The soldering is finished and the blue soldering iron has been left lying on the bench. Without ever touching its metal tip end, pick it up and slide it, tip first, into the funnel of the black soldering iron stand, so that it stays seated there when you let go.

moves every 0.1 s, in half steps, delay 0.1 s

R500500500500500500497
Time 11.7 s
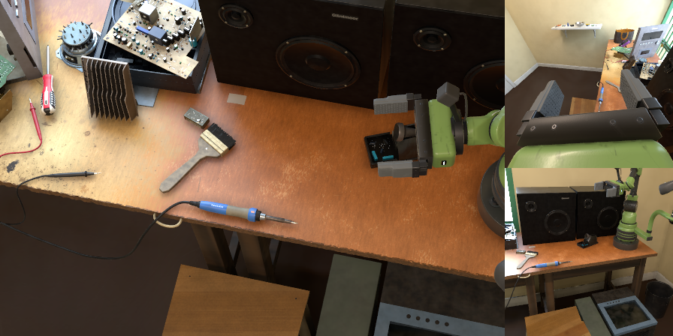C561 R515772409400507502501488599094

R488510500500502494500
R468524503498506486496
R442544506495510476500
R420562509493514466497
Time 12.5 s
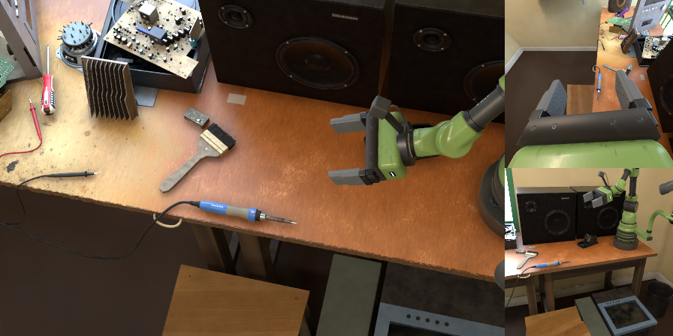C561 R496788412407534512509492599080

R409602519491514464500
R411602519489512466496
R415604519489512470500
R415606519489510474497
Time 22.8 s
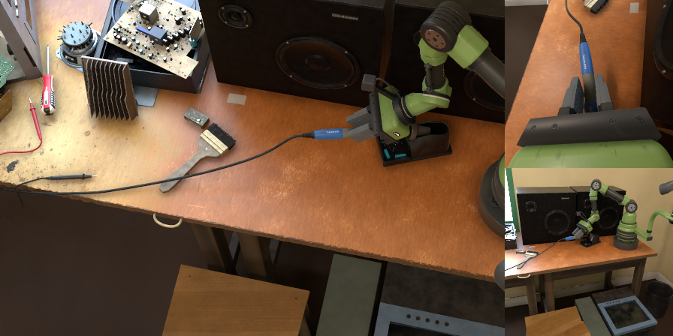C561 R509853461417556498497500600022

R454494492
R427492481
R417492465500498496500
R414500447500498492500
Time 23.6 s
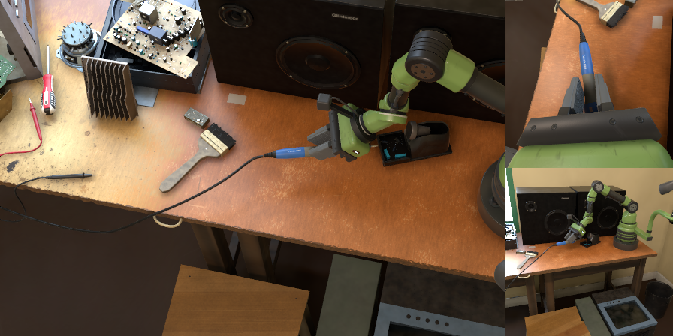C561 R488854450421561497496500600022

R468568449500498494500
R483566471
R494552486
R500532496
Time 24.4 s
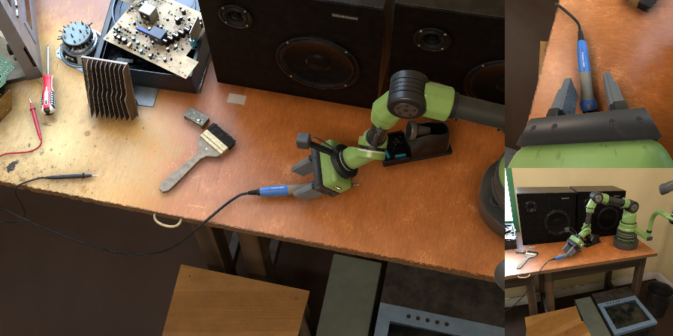C561 R481868440423564496495500600055

hold
hold
hold
hold
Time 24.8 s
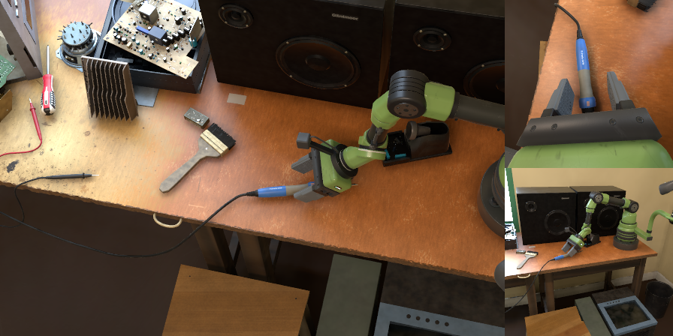C561 R481868440423564496495500600056

hold
hold
hold
R500474502500500498504
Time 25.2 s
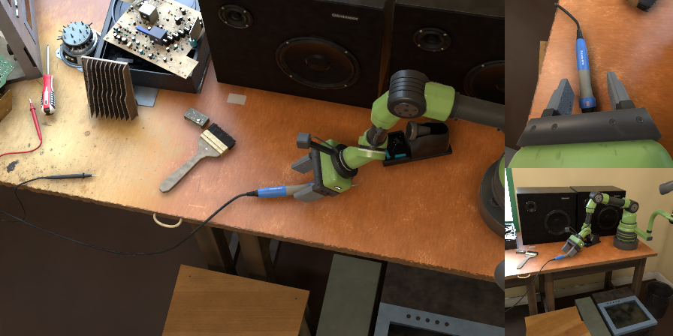C561 R481868440423564496495500600056

R504448506500500496500
R527430525500498488500
R558434546497498476500
R586456563499498466500
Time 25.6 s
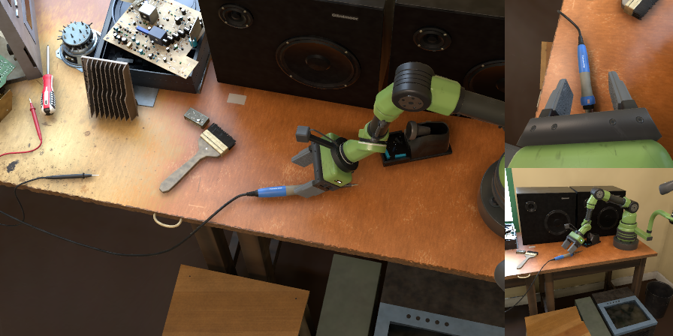C561 R482861441425566496495500600060

R607476570499498458500
R619492570500500456500
R626496566502500456500
R630494557504502458500
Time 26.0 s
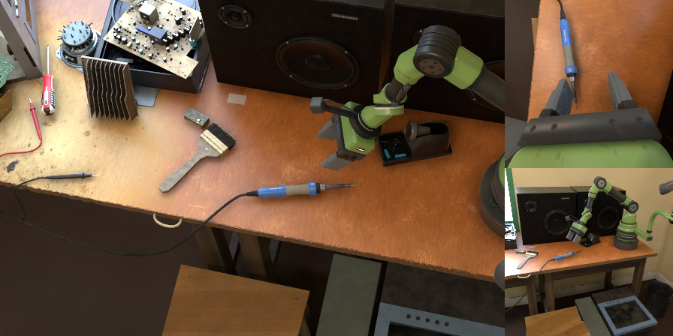C561 R499855452441581494494502600060

R632490547504502458500
R631486535505504460500
R627484525505502464500
R607486512505502472500
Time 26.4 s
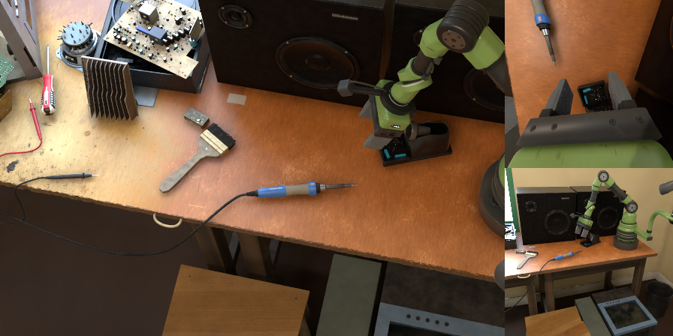C561 R521853461462593497495502600060

R580490503503500478500
R548494498
hold
hold
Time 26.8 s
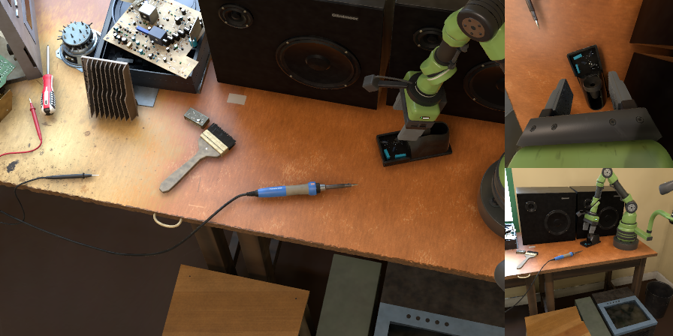C561 R536851462475597499496500600060

hold
hold
R500510500498500498500
R500518502
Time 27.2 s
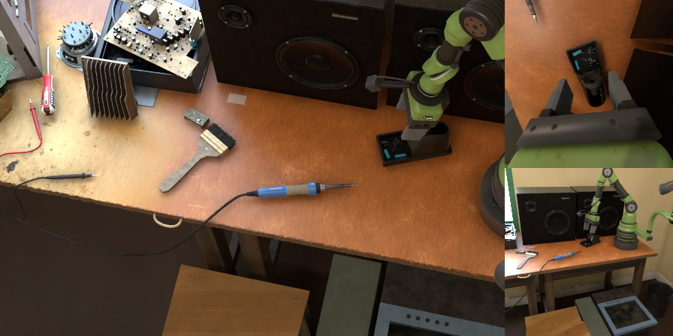C561 R537851462476597499496500600060

R500528502498500498500
R498530502498500498500
R500532502
R500532502498500496496
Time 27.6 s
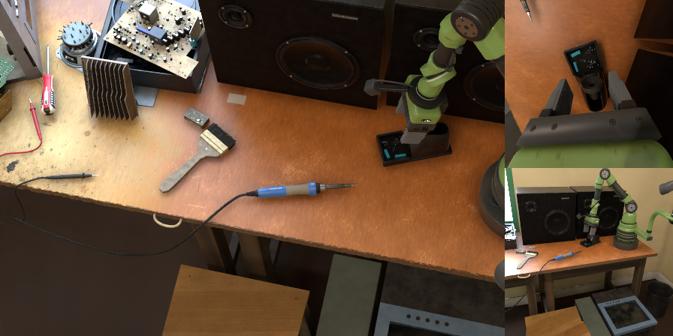C561 R537855462478597497496502600060

R502528502
R502522502
R500512502
R500506502
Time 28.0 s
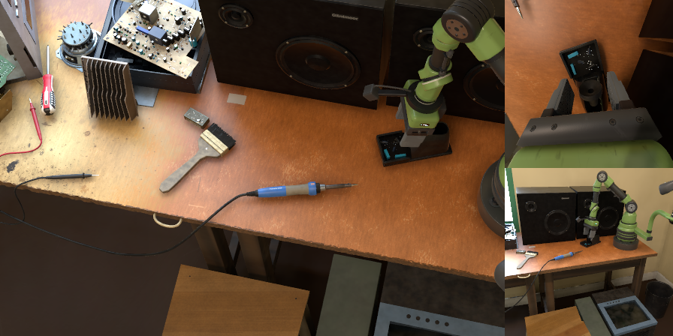C561 R538860463479598497496503600056

hold
R500500500500500500494
hold
hold
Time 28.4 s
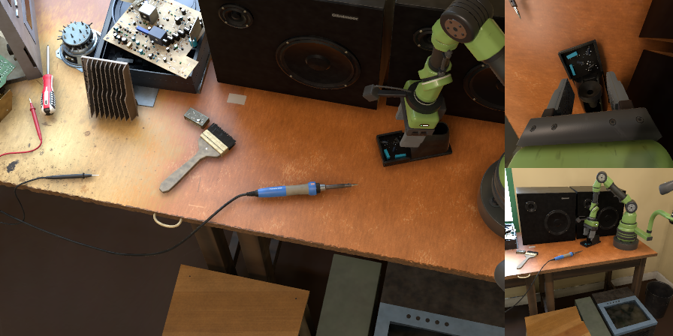C561 R537860463479598497496503600050

hold
R500500500500500500482
hold
hold
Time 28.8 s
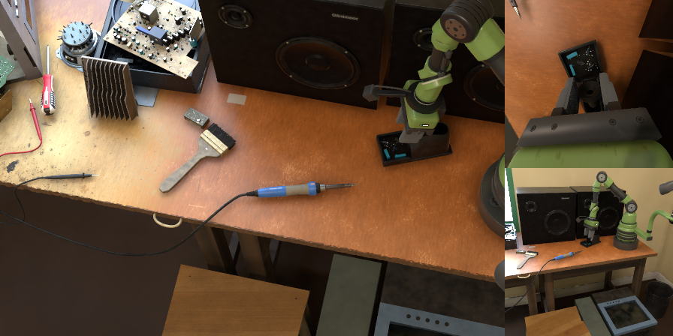C561 R537860463479598497496502600036

hold
R500502500500500500496
R492502498
R482502497
R470502495
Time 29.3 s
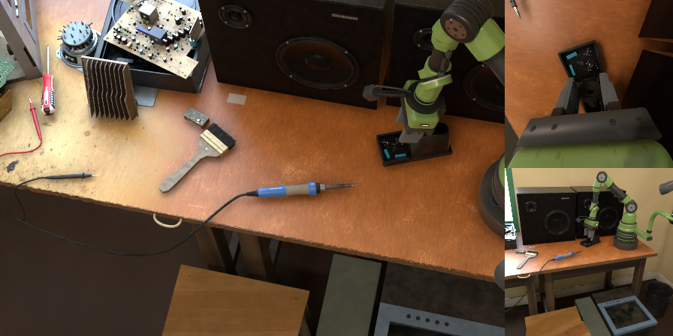C561 R537860463479598497496502600036

R466502495
R464502495
R462502495
R462502495
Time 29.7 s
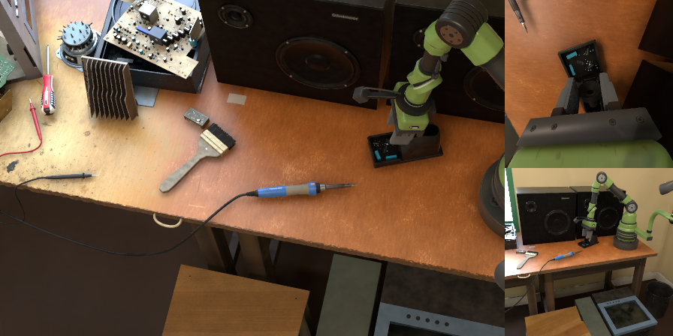C561 R532860462480598498496502600036

R464500495
R466500495
R468502495
R472502497
